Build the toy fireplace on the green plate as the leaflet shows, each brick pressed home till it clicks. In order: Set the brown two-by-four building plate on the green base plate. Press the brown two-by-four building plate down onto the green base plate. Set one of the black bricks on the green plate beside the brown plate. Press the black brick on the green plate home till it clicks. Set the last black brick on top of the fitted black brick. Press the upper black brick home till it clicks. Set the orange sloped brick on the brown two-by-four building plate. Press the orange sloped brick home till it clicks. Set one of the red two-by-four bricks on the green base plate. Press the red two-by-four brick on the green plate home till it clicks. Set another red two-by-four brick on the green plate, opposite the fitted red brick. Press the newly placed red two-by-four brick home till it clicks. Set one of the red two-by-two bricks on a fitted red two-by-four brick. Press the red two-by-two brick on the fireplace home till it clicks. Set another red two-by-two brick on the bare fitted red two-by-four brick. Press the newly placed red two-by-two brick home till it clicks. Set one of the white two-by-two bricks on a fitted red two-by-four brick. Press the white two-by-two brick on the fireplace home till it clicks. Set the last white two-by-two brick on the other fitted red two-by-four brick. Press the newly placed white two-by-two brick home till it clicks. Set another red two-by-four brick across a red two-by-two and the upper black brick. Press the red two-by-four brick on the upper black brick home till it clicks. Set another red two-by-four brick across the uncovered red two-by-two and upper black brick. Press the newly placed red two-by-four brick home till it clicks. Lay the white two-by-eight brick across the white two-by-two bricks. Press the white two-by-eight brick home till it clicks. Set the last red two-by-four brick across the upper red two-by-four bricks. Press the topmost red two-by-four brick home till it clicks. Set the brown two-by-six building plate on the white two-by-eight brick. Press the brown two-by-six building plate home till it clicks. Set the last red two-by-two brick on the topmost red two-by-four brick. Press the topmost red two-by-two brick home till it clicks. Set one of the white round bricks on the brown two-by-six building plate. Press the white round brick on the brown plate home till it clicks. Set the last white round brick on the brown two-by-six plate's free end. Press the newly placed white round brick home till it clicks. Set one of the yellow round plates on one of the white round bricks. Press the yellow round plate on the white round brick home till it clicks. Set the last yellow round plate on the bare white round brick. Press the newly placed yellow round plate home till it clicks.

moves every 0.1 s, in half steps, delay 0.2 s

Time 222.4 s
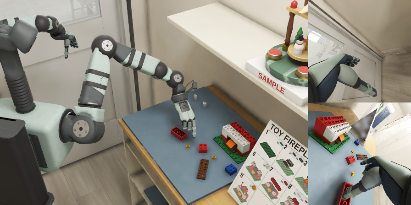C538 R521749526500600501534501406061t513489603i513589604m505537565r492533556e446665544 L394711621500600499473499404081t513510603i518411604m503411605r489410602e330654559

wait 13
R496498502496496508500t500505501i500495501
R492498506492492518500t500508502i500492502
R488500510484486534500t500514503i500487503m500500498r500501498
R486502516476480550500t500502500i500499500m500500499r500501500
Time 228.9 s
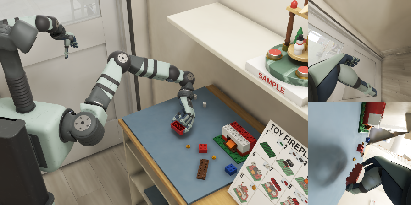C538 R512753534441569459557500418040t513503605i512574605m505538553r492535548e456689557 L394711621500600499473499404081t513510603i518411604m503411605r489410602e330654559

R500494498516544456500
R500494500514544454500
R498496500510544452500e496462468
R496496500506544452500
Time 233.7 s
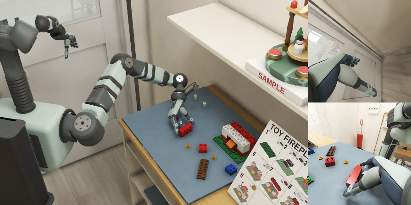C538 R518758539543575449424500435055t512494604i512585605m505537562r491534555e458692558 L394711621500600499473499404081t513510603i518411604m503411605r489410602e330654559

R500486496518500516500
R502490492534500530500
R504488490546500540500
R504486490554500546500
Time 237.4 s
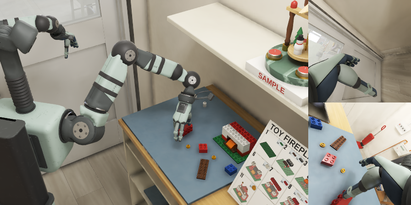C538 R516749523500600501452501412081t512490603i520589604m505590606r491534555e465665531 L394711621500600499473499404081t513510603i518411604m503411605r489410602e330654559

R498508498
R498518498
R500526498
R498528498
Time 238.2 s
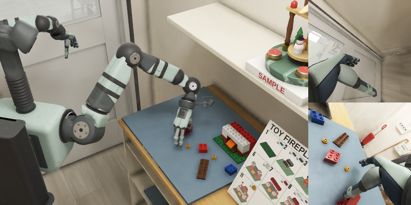C538 R516756523500600501451501413081t512490603i520589604m505590606r491534555e469667531 L394711621500600499473499404081t513510603i518411604m503411605r489410602e330654559

R486498512
R486496510
R488496510500498500500t500499500
R488496510
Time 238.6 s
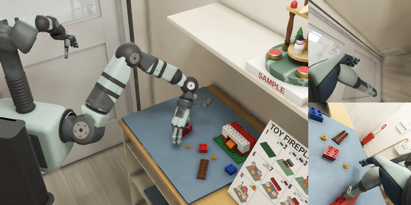C538 R514756525500600501451501413081t513490603i520589604m505590606r491534555e469667531 L394711621500600499473499404081t513510603i518411604m503411605r489410602e330654559

R490498510
R492496508
R496488506 L498500500
R498480500
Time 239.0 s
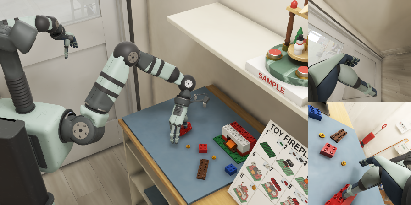C538 R512755527500600501452501412081t514490604i520589604m505590606r491534555e467666531 L394711621500600499473499404081t513510603i518411604m503411605r489410602e330654559

R498470498
R496466498
R496478498
hold
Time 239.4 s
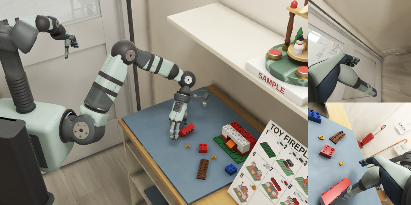C538 R512750528500600501452501412081t513490603i520589604m505590606r491534555e465665531 L394711621500600499473499404081t513510603i518411604m503411605r489410602e330654559

R498498498
hold
hold
Ri499500500m500494500
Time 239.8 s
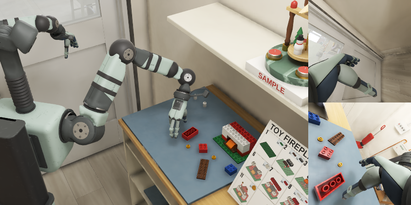C538 R512749527500600501452501412081t513490603i520589604m505590606r491534555e463664532 L394711621500600499473499404081t513510603i518411604m503411605r489410602e330654559

Ri497500500m499474496
Ri494500500m499454479
Ri494500500m500456465
Rm502474463
hold
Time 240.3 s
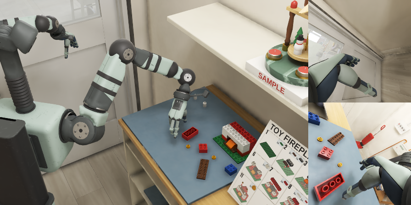C538 R512749527500600501452501412074t513489603i517589604m504563600r491534555e463664532 L394711621500600499473499404081t513510603i518411604m503411605r489410602e330654559

hold
Rm500499496
R498498498500502498500t500502501i500498501
R502498502496504494500t500505501i500496501
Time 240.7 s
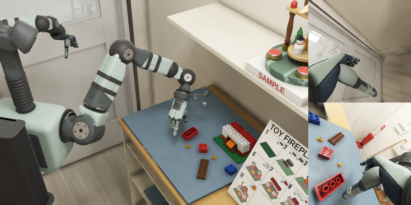C538 R512749527500600501452501412060t513489603i513587604m505537565r491534555e463664532 L394711621500600499473499404081t513510603i518411604m503411605r489410602e330654559

R504498504492508486500
R510498510484514474500t500504501i500496501
R514498514476520462500t500515503i500485502m500500498r500500499
R520500520470524454500t500501501i499500500m500501500r500500501
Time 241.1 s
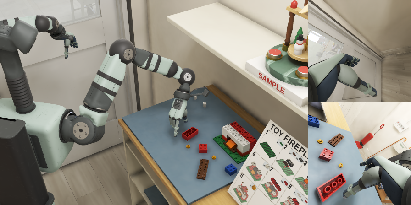C538 R513749528503600499450500413056t513492604i513584605m505536562r491534555e463665533 L394711621500600499473499404081t513510603i518411604m503411605r489410602e330654559

R522502520466526454500t500502500i500497500
R522502520464526458500t500510501i500489500m500500499r500501499
R520502518466522464500t500497499i500504499m500500501r501500500
R514500512474516474500t500503500i500498500m500499500r500500499
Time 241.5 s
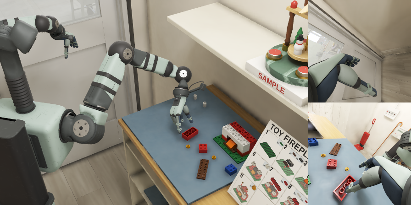C538 R518749531532591473435500424047t513498606i512579606m505537562r491533555e460673544 L394711621500600499473499404081t513510603i518411604m503411605r489410602e330654559

R506500506484510484500t500491498i500511498m500500501r500500501
R500502502494504492500
R498506498i500507499
R498508496
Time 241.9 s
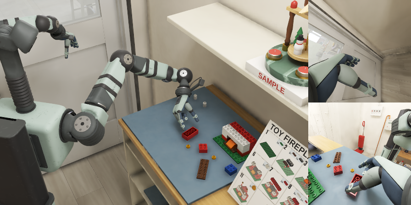C538 R523749533543575451425500434043t513501606i512576606m505536562r491534555e458688556 L394711621500600499473499404081t513510603i518411604m503411605r489410602e330654559

R498508498500500500500
hold
hold
hold
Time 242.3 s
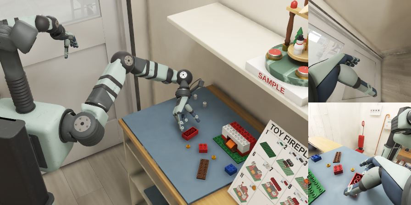C538 R523751533544575450425500434052t513496605i512583605m505537562r491534556e459690556 L394711621500600499473499404081t513510603i518411604m503411605r489410602e330654559

hold
hold
R496504500
R496508502
R494508504
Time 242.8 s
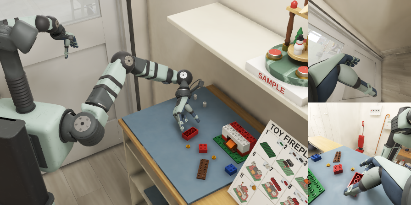C538 R523751533544575450425500434052t513496605i512583605m505537562r491534556e459690556 L394711621500600499473499404081t513510603i518411604m503411605r489410602e330654559

R494510504
R494522502
R496532498
R498530498
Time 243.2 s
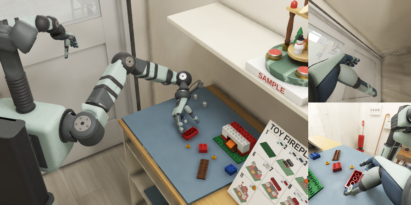C538 R522753534544575450425500434052t513496605i512583605m505537562r491534556e460691556 L394711621500600499473499404081t513510603i518411604m503411605r489410602e330654559

R498522498
R498514498
R498506498
hold
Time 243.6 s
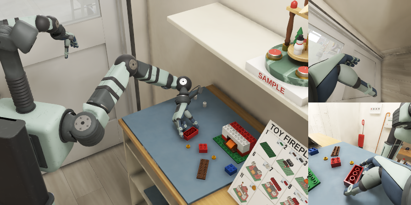C538 R522760534544575450425500434052t513496605i512583605m505537562r491534556e462693556 L394711621500600499473499404081t513510603i518411604m503411605r489410602e330654559

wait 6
Rt500503500i500497500
Rt500506500i500493500
Rt500509500i500491500
Rt500510500i500490500
Rt500501500i500499500
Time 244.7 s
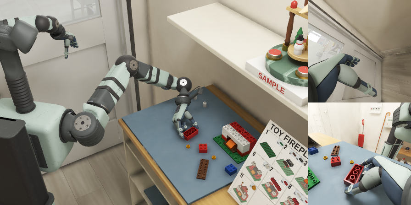C538 R522761534544575450425500434047t513498605i512579606m505537562r491534556e463694556 L394711621500600499473499404081t513510603i518411604m503411605r489410602e330654559

Rt500504501i500495501m500500499r500500499
Rt501510500i501489500m500500497r500500497
Rt501513500i501486500
R496494498t501514500m500500497
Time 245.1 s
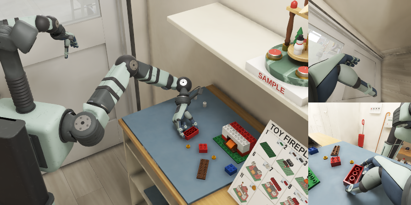C538 R522761534544575450425500434041t512502605i512575606m505537562r491534555e463694556 L394711621500600499473499404081t513510603i518411604m503411605r489410602e330654559

R496488498t500515500i501487500m500500497r500500498
R498482498r500500498
R498476498m500500497r500500498
R496472498
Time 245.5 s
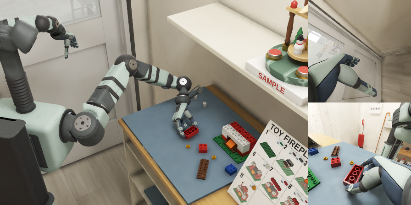C538 R522760534544575450425500434040t513503605i513574606m505537558r491534552e462693556 L394711621500600499473499404081t513510603i518411604m503411605r489410602e330654559

R496470498t501514500m500500498r500500498
R494476502502500502500m500500498
R490488506508500508500
R482494514518502516500m500501498r500501498
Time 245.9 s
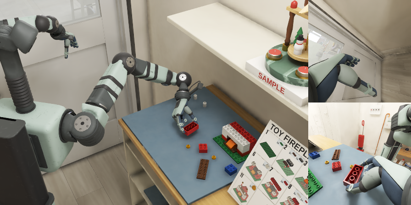C538 R522754534544575450425501434040t512503605i513574606m505537555r491534550e460691556 L394711621500600499473499404081t513510603i518411604m503411605r489410602e330654559

R470496524532502528500e514448464
R462498534542500536500
R456496538546500540500
R454498540548500544500r500501499
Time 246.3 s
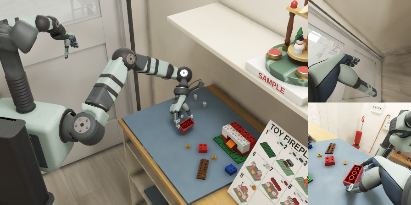C538 R517753540531589465424500435040t512503605i513574606m505538553r491535548e461684552 L394711621500600499473499404081t513510603i518411604m503411605r489410602e330654559

R456500542550500544500
R456500544550502544500
R456502542550502544500
R454504542550500544500
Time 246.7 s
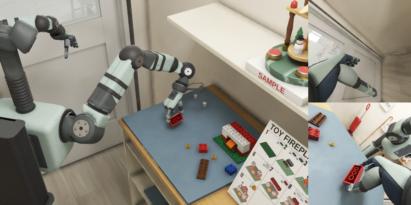C538 R507753550500600501425500434040t512503605i513574606m505538553r491536547e470673537 L394711621500600499473499404081t513510603i518411604m503411605r489410602e330654559

R454504542550500544500
R454502542548500542500
R458502540546500540500
R466502532536500532500
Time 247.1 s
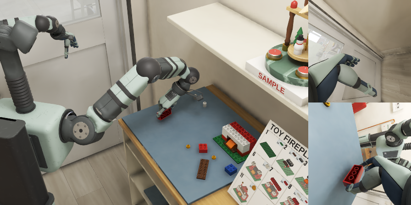C538 R496753561468587537425500434040t512503605i513574606m505538553r491536547e485676519 L394711621500600499473499404081t513510603i518411604m503411605r489410602e330654559

R476502520524500522500
R484502510514500512500
R492502504
hold
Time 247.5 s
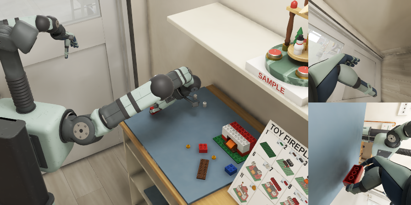C538 R490753568452568555425500434040t512503605i513574606m505538553r491536547e495686508 L394711621500600499473499404081t513510603i518411604m503411605r489410602e330654559

R498500498
R498508496
R496522496
R496526498
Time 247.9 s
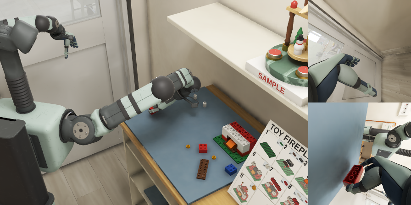C538 R490753568451567556425500434040t512503605i513574606m505538553r491536547e496688507 L394711621500600499473499404081t513510603i518411604m503411605r489410602e330654559

R498520500t502514500
R498514498
R498510498
R498510496
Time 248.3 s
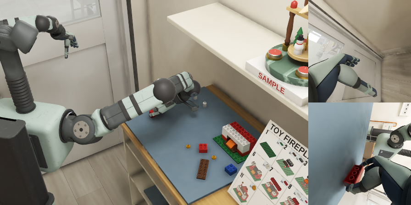C538 R490758569451567556425500434040t512503605i512574606m505538553r491536547e497690508 L394711621500600499473499404081t513510603i518411604m503411605r489410602e330654559

hold
Rt505514500
hold
hold
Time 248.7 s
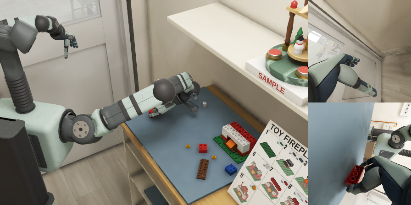C538 R489759569451567556425501434040t510503605i511574606m505538553r491536547e497691508 L394711621500600499473499404081t513510603i518411604m503411605r489410602e330654559

Rt503507500i501493500
Rt500501500i500501500
Rt500499500
Ri500501500
R498498498t500499500
Ri500501500
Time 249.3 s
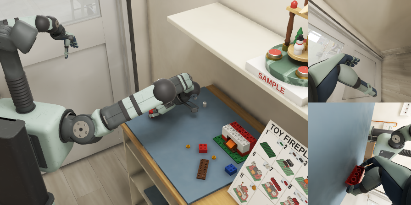C538 R490760568451567556425500434042t509502604i511576605m505538553r491536547e497691508 L394711621500600499473499404081t513510603i518411604m503411605r489410602e330654559

Rt500496500i500505500
Rt502494500i501508500m500499504r500499504
Rm500498506r500498505
Rt502497500m500499507r500498506
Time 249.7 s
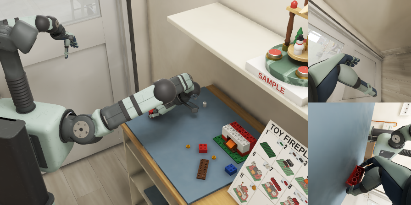C538 R490760568451567556425500434044t510500604i511577605m505538553r491536547e497691508 L394711621500600499473499404081t513510603i518411604m503411605r489410602e330654559

Rm500500505r500499505
Rt501499500m500501504
R496494498r500500502
R498486498
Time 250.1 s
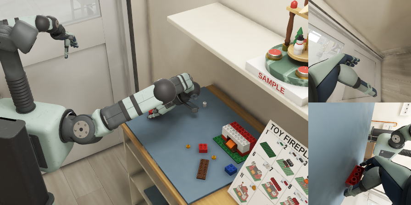C538 R490760568451567556425500434053t512494604i512584605m505536560r491534553e497691508 L394711621500600499473499404081t513510603i518411604m503411605r489410602e330654559

R498476498r500500501
R498466498
R496468498496500496500
R496480500488500488500
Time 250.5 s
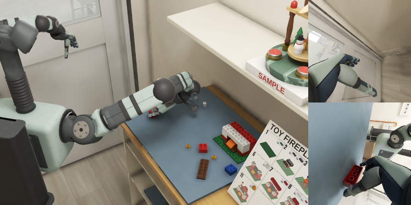C538 R490757568451567556425500434054t512494604i512584605m505537562r491534555e497690508 L394711621500600499473499404081t513510603i518411604m503411605r489410602e330654559

R496488502472500474500
R494488504454500458500
R492486506442500449500
R490486506438500445500
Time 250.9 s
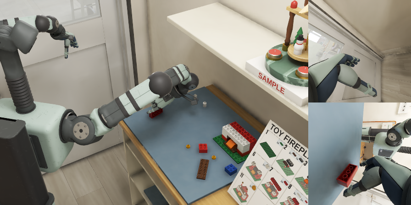C538 R490753568456573551425500434054t512494604i512584605m505537562r491534555e493683512 L394711621500600499473499404081t513510603i518411604m503411605r489410602e330654559

R492488504448500452500
R496492502464500468500
R498496500480500482500
hold
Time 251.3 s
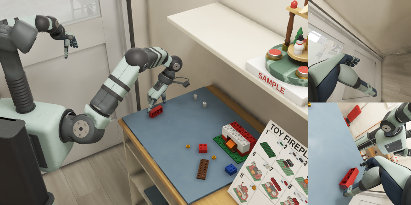C538 R489751569492599510424501434054t512494604i512584605m505537562r491534555e473673534 L394711621500600499473499404081t513510603i518411604m503411605r489410602e330654559

hold
hold
hold
R498496500t500502500i500499500
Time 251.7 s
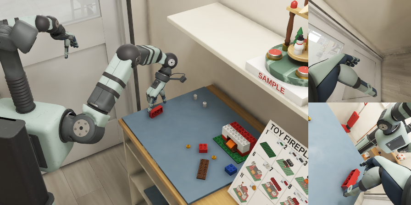C538 R489751569500600501424500435054t512494604i512584605m505537562r491534555e467673540 L394711621500600499473499404081t513510603i518411604m503411605r489410602e330654559

R498492498t500507501i500494501r500500499
R498492498t500502500i501500500r501500500
R496492498498500498500t500504501i500498501r501500500
R494494500494500494500t500498499i500502499r500500501
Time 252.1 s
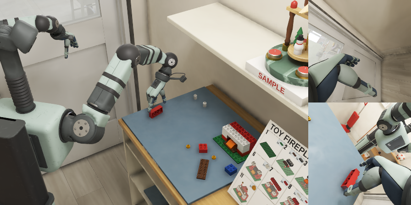C538 R489750569500600501424500434051t512496605i512582606m505537562r491534555e467673540 L394711621500600499473499404081t513510603i518411604m503411605r489410602e330654559

R494496502488500490500t500498500
R490498506476500480500
R486500510466500470500
R484500512462500466500
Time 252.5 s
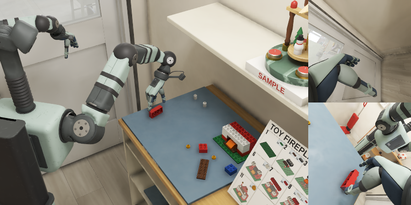C538 R489749569504600496424500434050t513497605i512582606m505537562r492534556e463673543 L394711621500600499473499404081t513510603i518411604m503411605r489410602e330654559

R484498510464498466500
R488498506472498474500
R492500504484500484500
hold
